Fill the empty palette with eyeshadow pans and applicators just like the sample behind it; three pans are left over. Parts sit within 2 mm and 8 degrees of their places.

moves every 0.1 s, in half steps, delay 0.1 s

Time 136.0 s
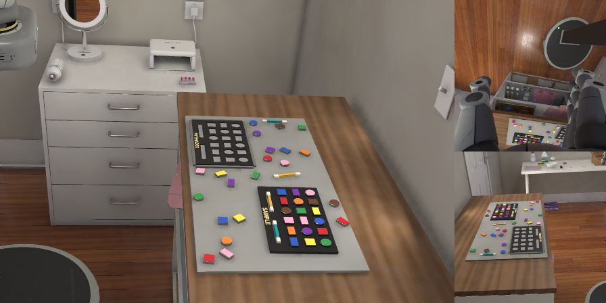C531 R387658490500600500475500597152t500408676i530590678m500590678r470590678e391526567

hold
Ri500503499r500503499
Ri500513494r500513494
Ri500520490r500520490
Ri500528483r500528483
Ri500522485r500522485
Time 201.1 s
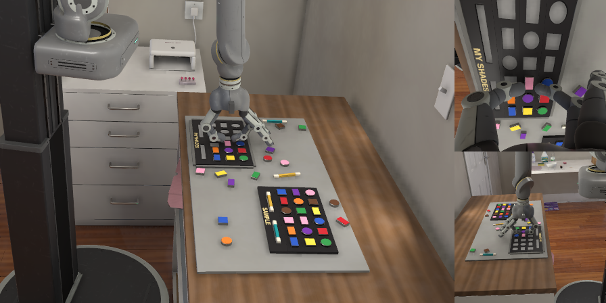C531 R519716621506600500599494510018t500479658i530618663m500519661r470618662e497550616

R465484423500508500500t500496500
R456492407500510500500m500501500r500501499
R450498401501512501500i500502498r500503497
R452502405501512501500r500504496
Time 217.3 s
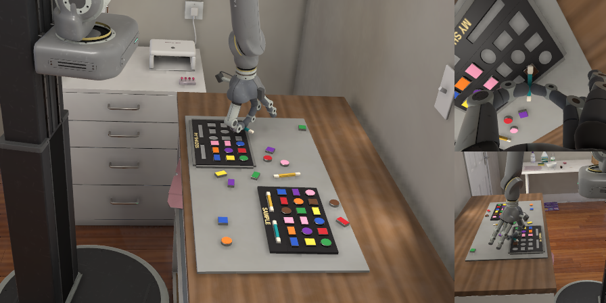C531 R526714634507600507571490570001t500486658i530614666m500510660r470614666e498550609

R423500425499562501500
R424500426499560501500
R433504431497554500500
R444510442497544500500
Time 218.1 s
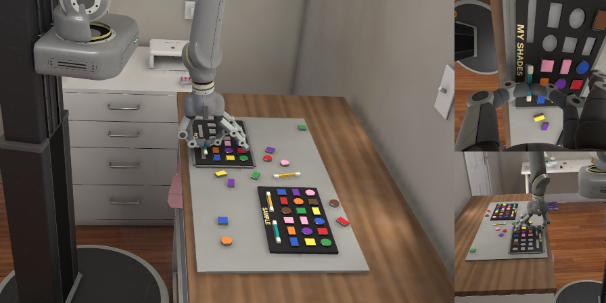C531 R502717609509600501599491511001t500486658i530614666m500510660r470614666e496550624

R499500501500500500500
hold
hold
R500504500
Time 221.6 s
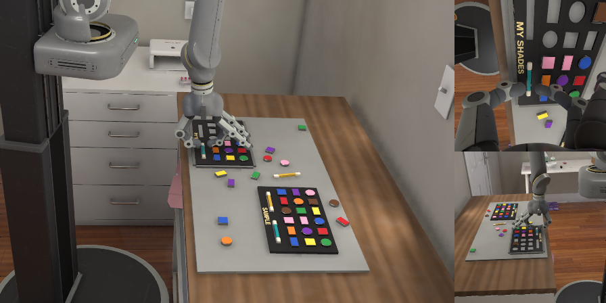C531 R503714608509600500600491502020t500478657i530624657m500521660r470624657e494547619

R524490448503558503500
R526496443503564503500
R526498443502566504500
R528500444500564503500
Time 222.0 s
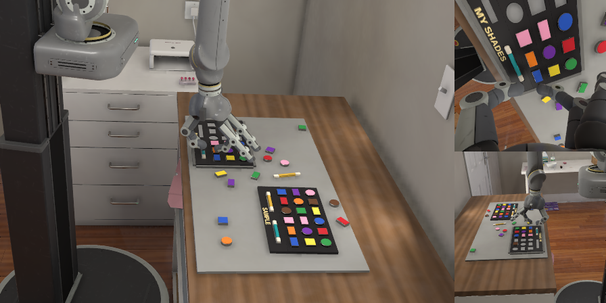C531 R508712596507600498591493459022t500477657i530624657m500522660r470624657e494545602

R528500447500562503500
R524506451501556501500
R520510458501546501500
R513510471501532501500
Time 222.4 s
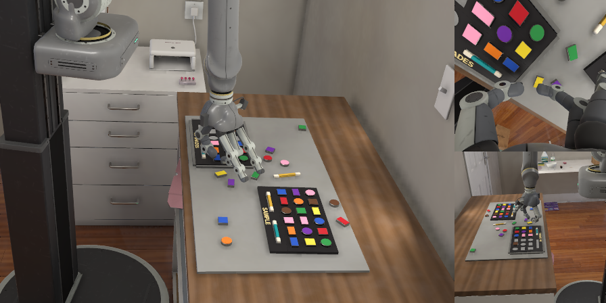C531 R514713585503600496563495423022t500477657i530624657m500522660r470624657e495547591

R508506483500520500500
R503502491500510500500
R501500499
hold
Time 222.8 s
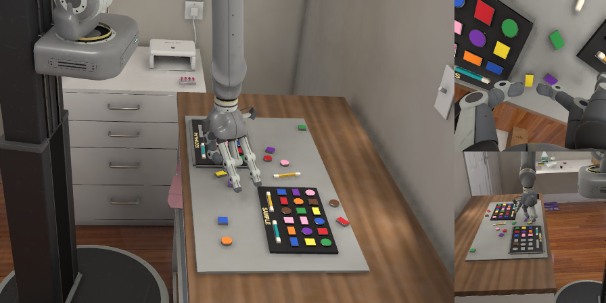C531 R515714582502600497552496415022t500477657i530624657m500522660r470624657e495548589

hold
R499512501500504500500
R497524500500508500500
R500524500
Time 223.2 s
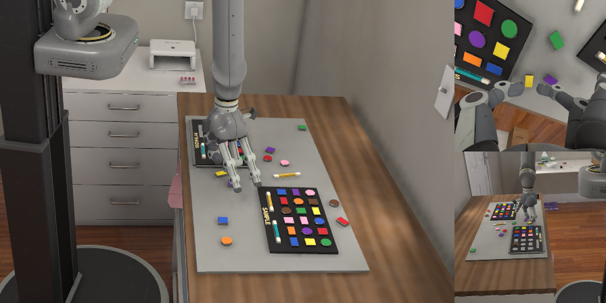C531 R515716582502600497551496414022t500477657i530624657m500522660r470624657e497551589

R500518500t500505500m500496500
R500510500
Rt500505500m500495500
Rt500504500m500495500
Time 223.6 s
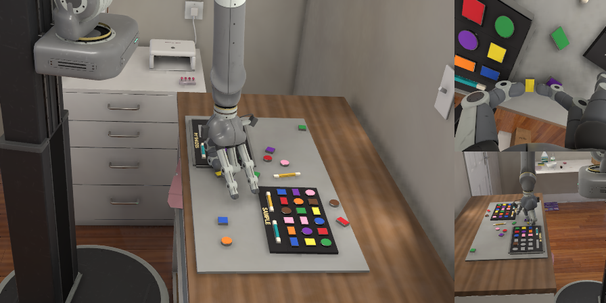C531 R515720582502600497549496413015t500480657i530624657m500519660r470624657e499553590

R500500500m500495500
Rt500503500m500495500
Rt500499500m500498499
Rt500500499i500494505m500497498r500497503
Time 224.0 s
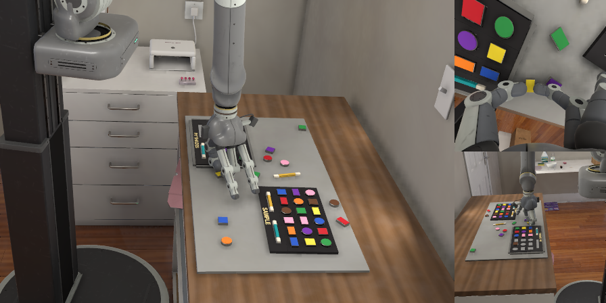C531 R515720582502600497549496413010t500482658i530624657m500515661r470624657e499553590

Ri500493506r500494505
R500496500t500503498i500492506m500496498r500493506
R500488500i500492506r500495504
R500482503500498500500i500492506r500498501
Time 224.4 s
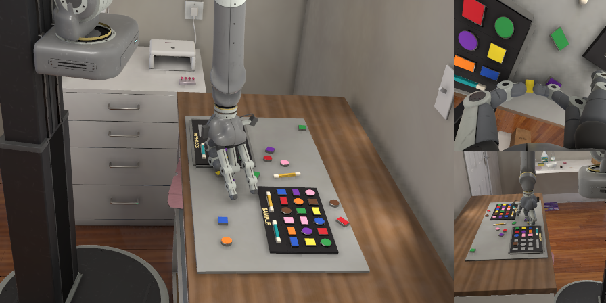C531 R515719582502600497549496413011t500481658i530616664m500515660r470616665e498552590

R505478521500486500500t500503499i500493505
R511478546500470500500
R518482574499452501500
R524488594499440501500
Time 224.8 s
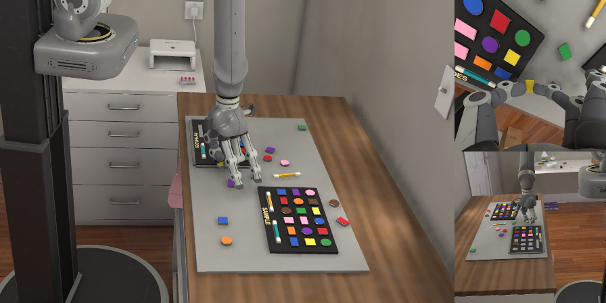C531 R517714591503600497567496426011t500481658i530609669m500515660r470610669e496548597

R527496602500434500500
R527500602500432500500
R527500602500432500500
R526500598500436500500e505508535
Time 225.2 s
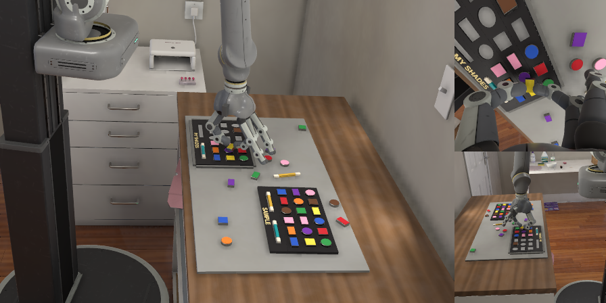C531 R523714611504600498593496463011t500481658i530609669m500515660r470610669e497548607

R523504590501442499500e508512524
R519508573503452500500e511516521
R514512552501466501500e510518518
R509516531500480500500e512518514
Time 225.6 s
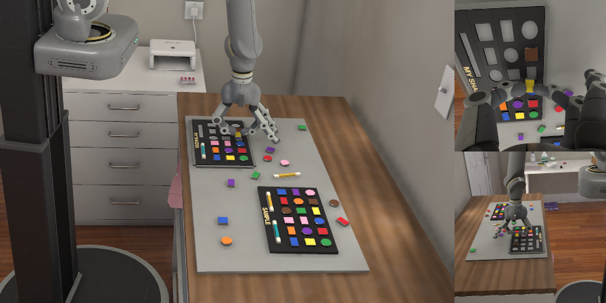C531 R527715630504600500600496503011t500481658i530609669m500515660r470610669e498551615

R503510514501490499500
hold
R499500499
hold
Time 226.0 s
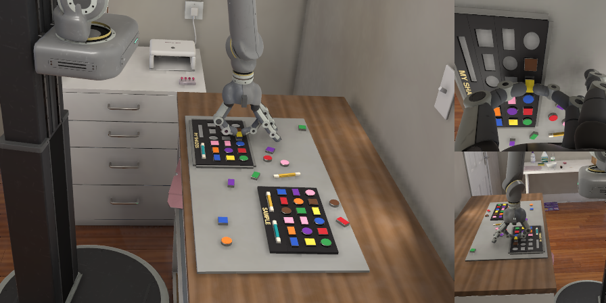C531 R528717632504600501599496510011t500481658i530609669m500515660r470610669e500553616

R500502500
R500504500
R500508500
R500510500
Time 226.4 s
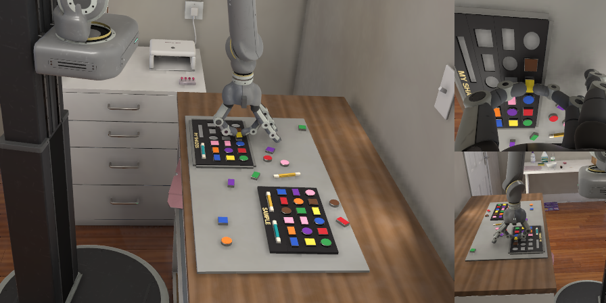C531 R528718632504600501599496510011t500481658i530609669m500515660r470610669e500554617

R500508500
hold
hold
Rm500498499r500504497
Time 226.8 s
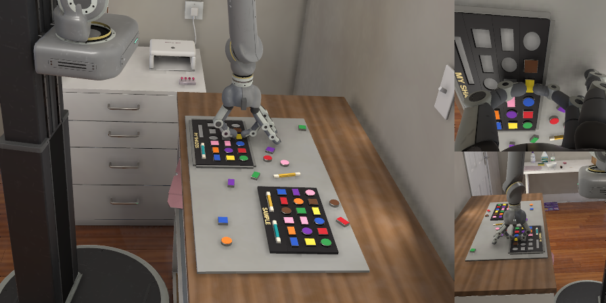C531 R528719633504600501599496510011t500481658i530609669m500515660r470610669e501555618

R500502500t500501500m500499500r500502499
R500500500t500499500m500501500r500501500
R499494499t500497500m500502500
R499486499m500503500
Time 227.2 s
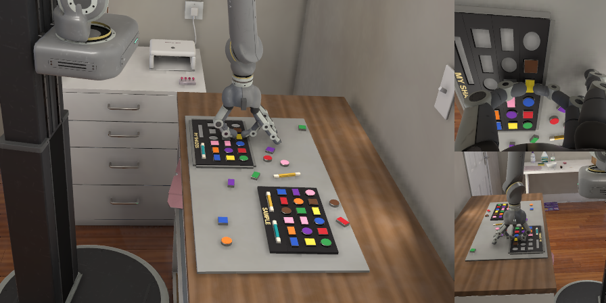C531 R528718632504600501599496510012t500481658i530609669m500516660r470610669e501554617

R503480500t500497500i500506496m500504500r500505496
R519476509t500494500i500510493m500508500r500508494
R537478519500502500500i500512491r500506496
R562484528500504500500i500509492r500511491
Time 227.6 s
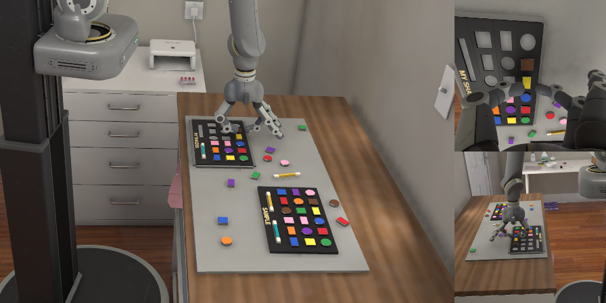C531 R532714634505600501599495509024t500476658i530618663m500523660r470614666e499552615

R578492537500506500500i500506495r500509492
R585498541500506500500i500504497r500508493
R585500541499506499500i500503498
R585500541500506497500r500503498
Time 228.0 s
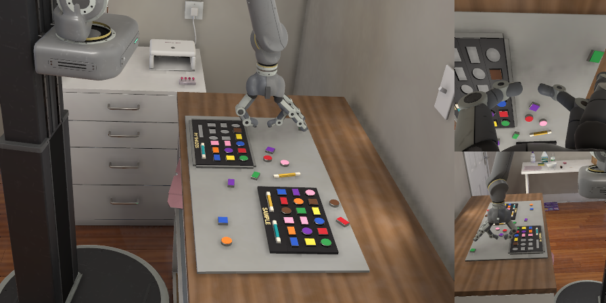C531 R550713643504600500600496505028t500474658i530625657m500524660r470623658e504559615

R585498541501506499500
R585498541501506499500
R583500540500506497500
R575506534500506497500e522550515
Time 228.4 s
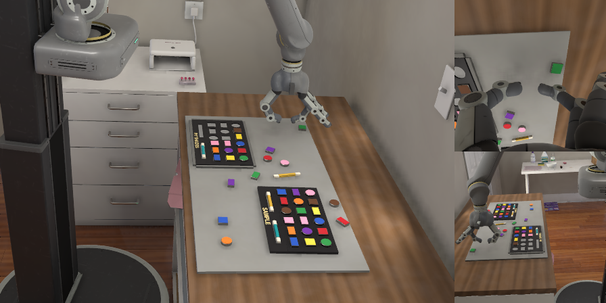C531 R568712652505600500600495500028t500473658i530625657m500524660r470623658e509569618

R562510528500504497500r500502498
R543510518
R526506513500502497500
R510502507
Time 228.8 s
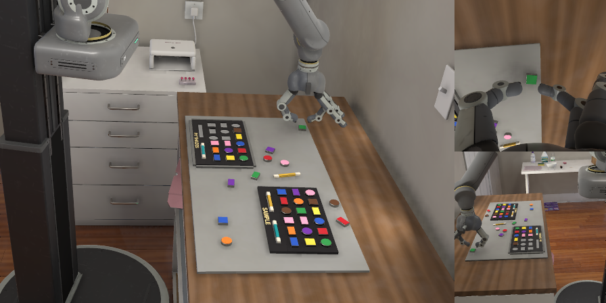C531 R578714657505600499600495497028t500473658i530625657m500525660r470623659e512578621

R501500501501500499500
hold
hold
R500512500500502500500
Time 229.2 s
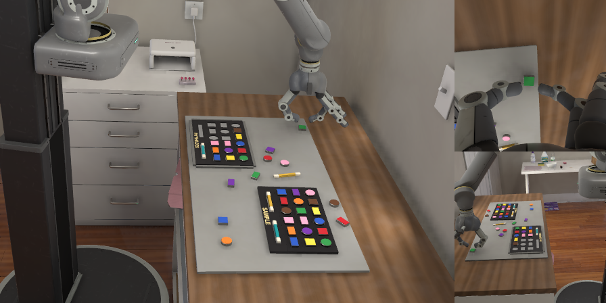C531 R579714657506600500600494497028t500473658i530625657m500525660r470623659e512578621

R500524497500504500500
R500526497500504500500
R500518500t500504500m500495500r500502498
R499510501t500505500
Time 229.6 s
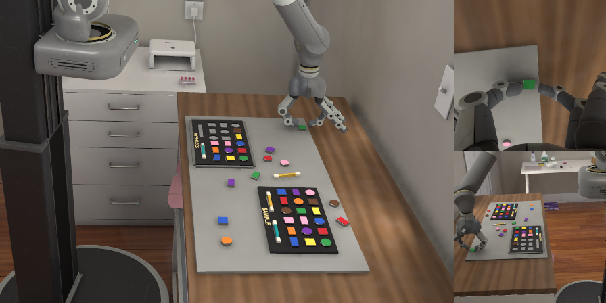C531 R579719657506600500600494495027t500474658i530625657m500524660r470623659e513581622

R500504500m500495500
Rt500504500m500495500
Rt500503500m500495500
Rt500503500m500495500
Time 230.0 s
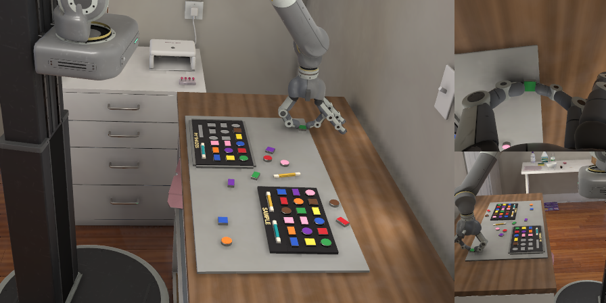C531 R579720657506600500600494495016t500478659i530625657m500518661r470622660e514581622

Rt500499499m500498499
Rt500501498i500497503m500496497r500499500
R500498500i500494505r500497502
R500496500t500503498i500493506m500495498r500496503
R500488500i500494505r500499501
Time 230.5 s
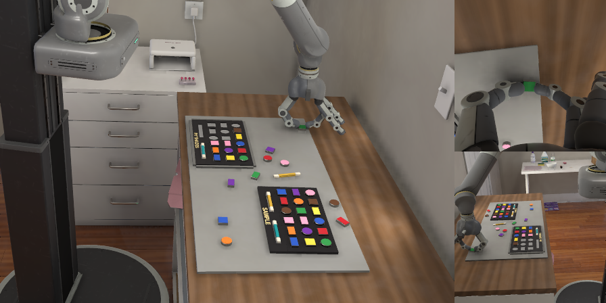C531 R579719657506600500600494495016t500477658i530620661m500517660r470615665e513581622

R496480499i500494505r500501499
R478476491500498500500t500503499m500496498
R456478480500496500500i500498501r500501499
R430482470500496500500r500498502
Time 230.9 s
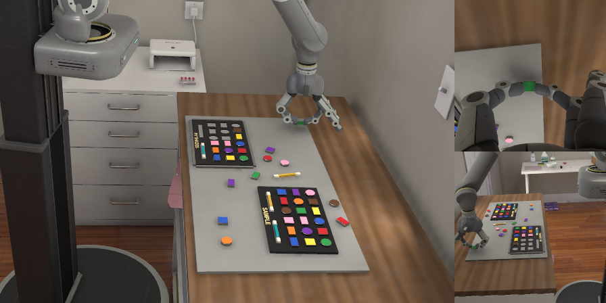C531 R574715655506600500600494497016t500478658i530614666m500517661r470615665e511574620

R408488460500494500500r500496503
R400496458500492500500
R398498459499492501500r500499500
R398500459500494503500
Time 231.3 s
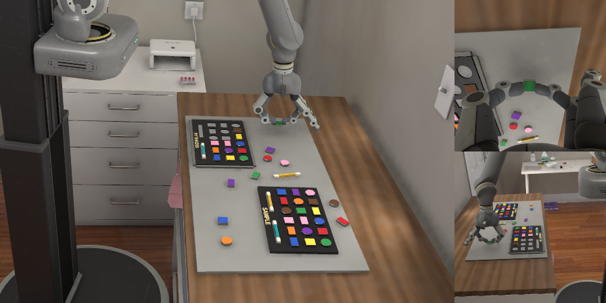C531 R553713646507600500600493502016t500478658i530609669m500517661r470612668e504560618

R398500459500494503500r500499500
R400500458499492501500r500496502
R401502459499492501500
R411506463499494501500
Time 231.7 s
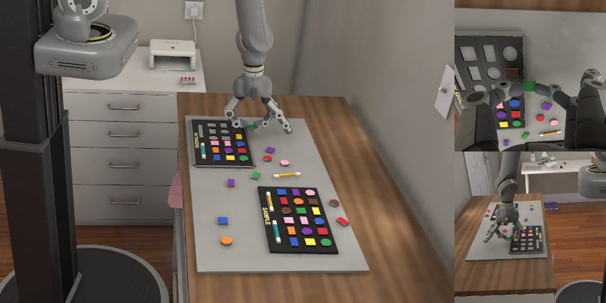C531 R531714637507600501600493507016t500478658i530609669m500517661r470609668e498551620

R427510470500496503500
R448514479
R470516485499498501500
R487512493
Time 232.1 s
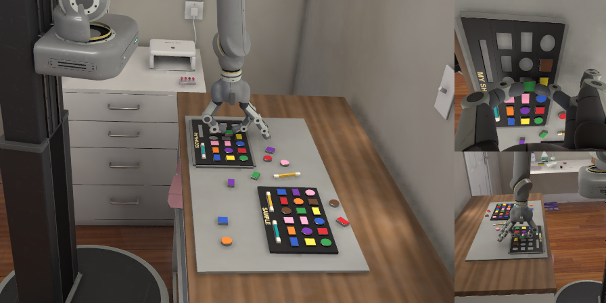C531 R519716632506600501599494509016t500478658i530609669m500517661r470608669e496550623

hold
R500500500
hold
hold
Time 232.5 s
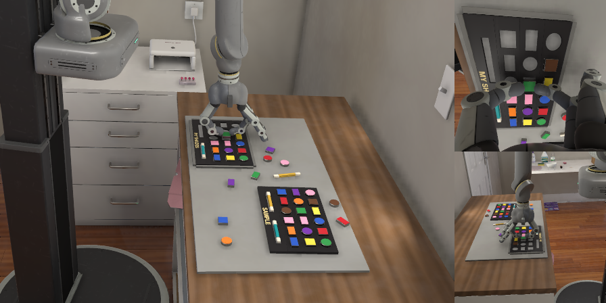C531 R518717631506600500599494510016t500478658i530609669m500517661r470608669e496551625

R500504500
R500508500
R500510500
R500508500
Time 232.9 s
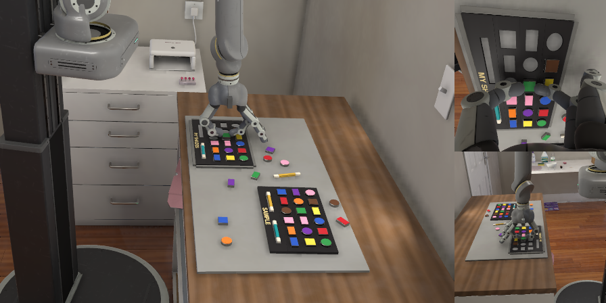C531 R518718631506600500599494510016t500478658i530609669m500517661r470608669e497552626

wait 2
R500500500
hold
Rt500502499i500505496
Rt500501500i500502499m500499500
Rt500499500i500501500m500501500
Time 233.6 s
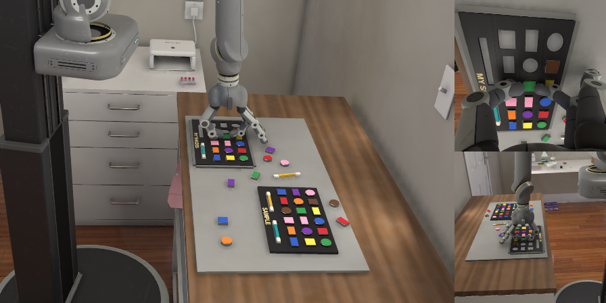C531 R518719632506600500599494510016t500478658i530609670m500517661r470608669e497553626

R500498500t500498500m500503500
R500494500t500496500m500504500
R500486500t500499500i500506495m500504500r500507496
R503480497t500498500i500507495m500504500r500511493
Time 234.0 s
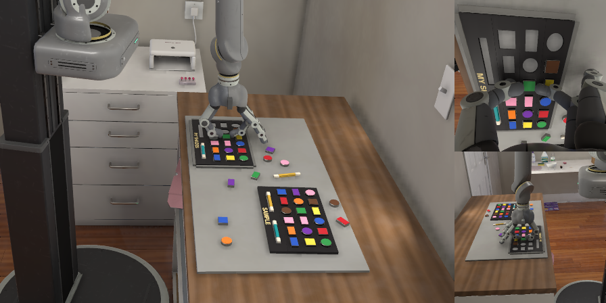C531 R518718632506600500599494510021t500475658i530609670m500520661r470608669e497551625

R516478483501508499500t500497499i500513490m500505499r500512492
R533478462500518500500r500509493
R555484442500526500500t500498500i500509492r500506495
R568490427500534500500i500505495m500501500e515508408
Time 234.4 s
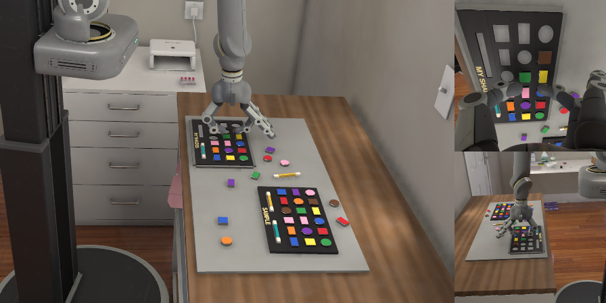C531 R524713626506600500600494501029t500473658i530620661m500525660r470622660e497549615

R575496420501538501500i500504496r500502498e517516406
R578498417500538500500i500503497e514520420
R575500420500536500500i500503497r500501499e512524435
R574500421501538499500r500503497e512526443
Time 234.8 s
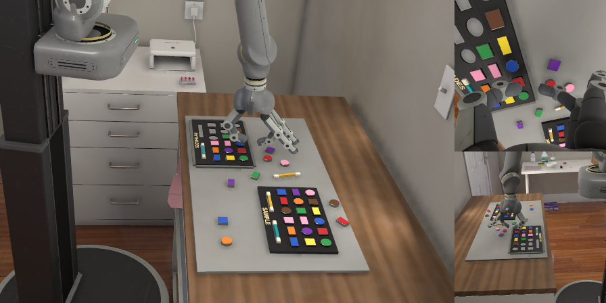C531 R540712609505600498596494473030t500472658i530619662m500525660r470622659e500553597

R575500420500538497500i500503497e511528450
R577500418499538499500i500503497
R574500421500536500500
R577500421499536499500
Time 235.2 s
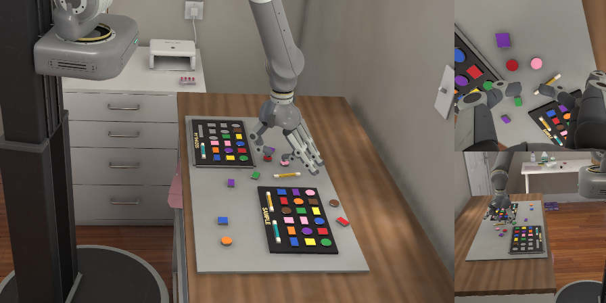C531 R557712591505600497584495446030t500472658i530616664m500525660r470622659e503560586

R575500420499538499500i500506495
R575500420499538499500i500506495
R575500420499536499500
R574500421500536497500i500505496
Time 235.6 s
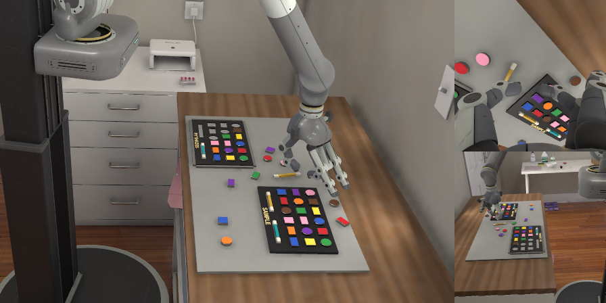C531 R574713574503600495566495425030t500472658i530618663m500525660r470622659e507571580

R566504430500532497500i500505496
R555508442499526499500i500505496
R538510462499518499500i500504496
R525508477499512499500i500503497
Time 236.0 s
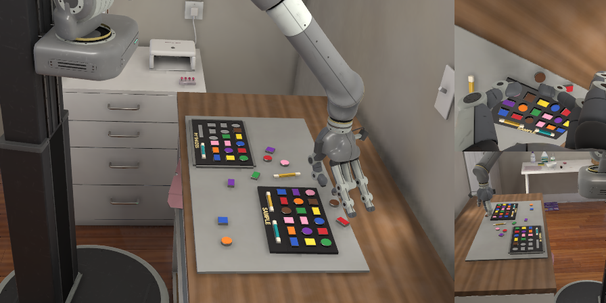C531 R587714559502600495547495412030t500472658i530622659m500525660r470622659e511583577

R511504488
hold
hold
hold
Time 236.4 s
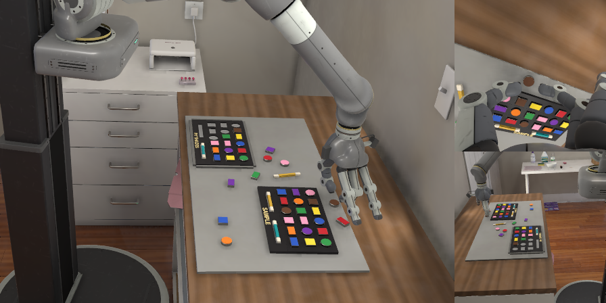C531 R589715557502600495544494410030t500472658i530624657m500525660r470622659e512585577

R500512500
R499522499
R499524499
R500518500t500504500m500496500r500502498
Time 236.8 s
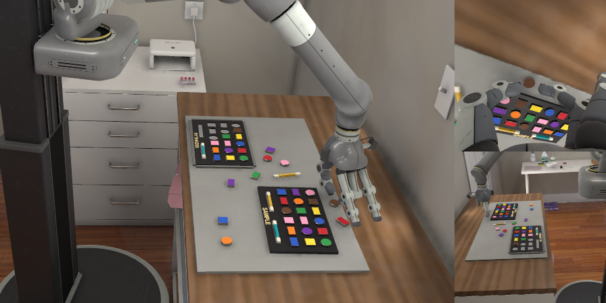C531 R589718557502600494544494410030t500472658i530625657m500525660r470622659e512587577

R499510501t500505500m500495500
R500504500
Rt500504500m500495500
Rt500503500m500495500
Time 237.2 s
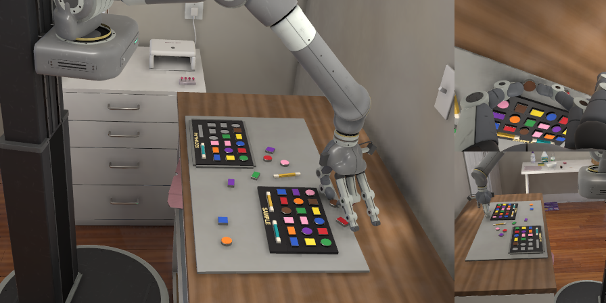C531 R589720557503600494544494410021t500477658i530625657m500521660r470621660e512588577

Rt500503500m500495500
Rt500499500m500499500
R499500501t500501498i500497503m500497498r500501499
Ri500493506r500498501
R500496500t500503498m500496498r500497503
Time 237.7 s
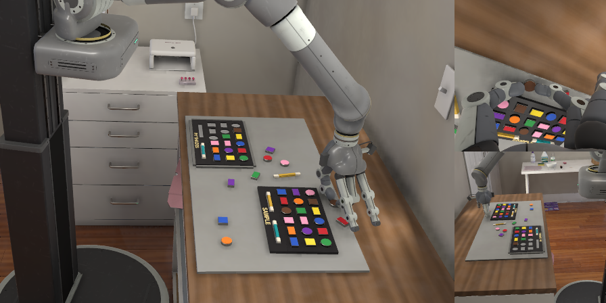C531 R589720557503600494544494410017t500477658i530624658m500518660r470621661e512588577

R500488500t500503499i500494505r500497502
R497480503i500494505
R483476515500494500500i500494504r500499501
R467478532500486500500i500497502r500495503
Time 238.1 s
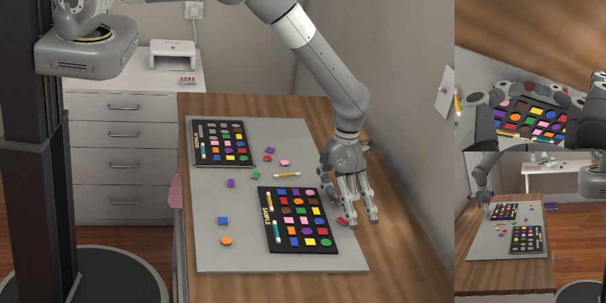C531 R589717558503600494544494410017t500477658i530616665m500518660r470616664e511584577

R446482551500476500500e479436505
R430488566501468501500i500497502r500497502
R423494570501466501500r500496502
R423498570500466500500
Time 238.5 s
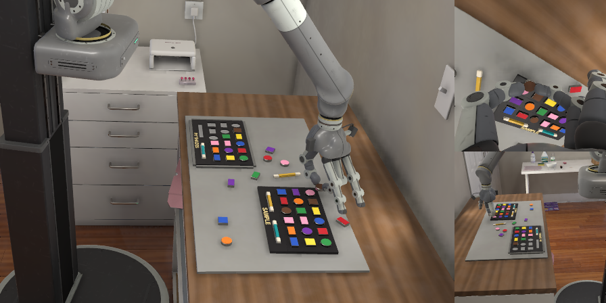C531 R576713570504600495561494421017t500477658i530612667m500518660r470612667e506570579

R423500570499466501500
R423500570500468503500i500498501r500499501
R423500570501468501500
R423500570501466501500
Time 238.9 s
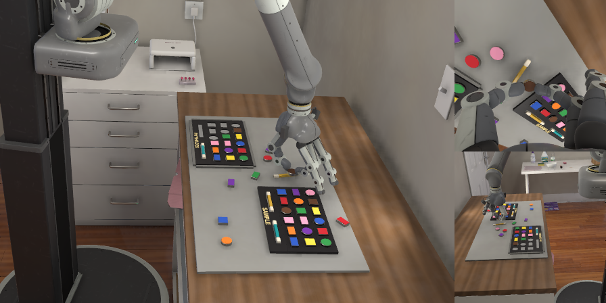C531 R559713585505600496579493439017t500477658i530609669m500518660r470608669e503559586

R422500572500466503500
R424500572500468503500
R424500572501468501500
R423500570501466501500
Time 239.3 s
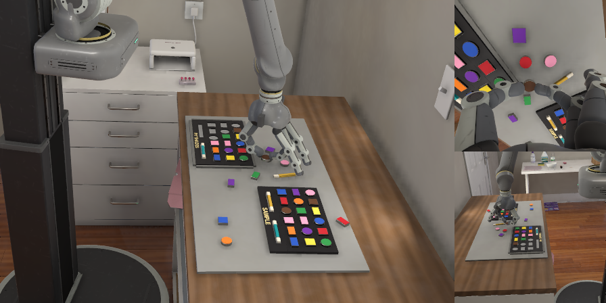C531 R542713601506600497592494461017t500477658i530608669m500518660r470608669e500552597

R423500570500466500500
R423500570500468500500
R423502570500468503500
R427502569500468503500
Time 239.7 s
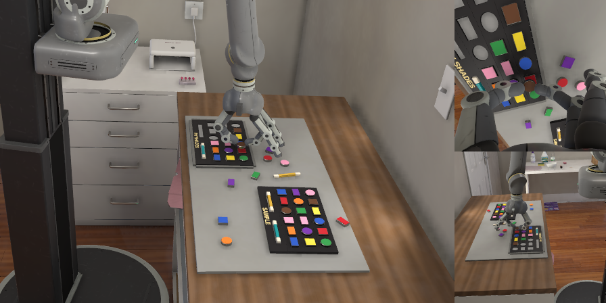C531 R527713614507600499598493483017t500477658i530608669m500518660r470608669e497549608

R434504562500470500500
R444508551500476500500
R460514537500484503500
R477518522500490503500
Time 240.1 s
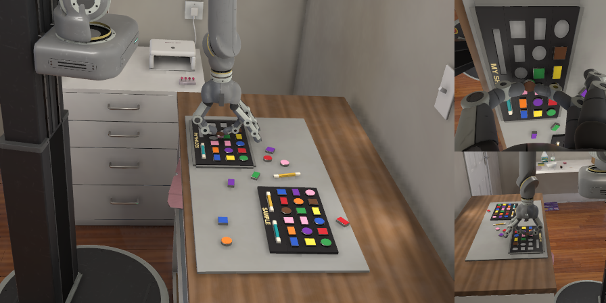C531 R511715629506600500600494507017t500477658i530608669m500518660r470608670e493548628

R490512507500494500500
hold
hold
hold
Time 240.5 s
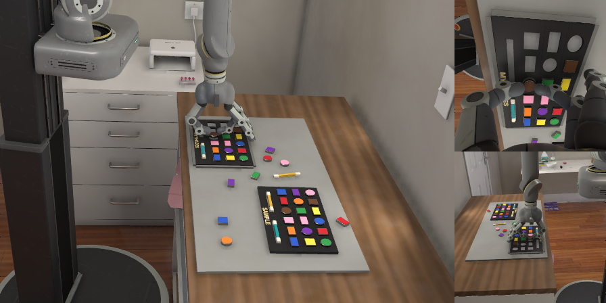C531 R509717631506600500599494510017t500477658i530608669m500518660r470608670e493550631

hold
hold
R499504501t500502499r500501499
R500508500i500502499m500497499r500502498
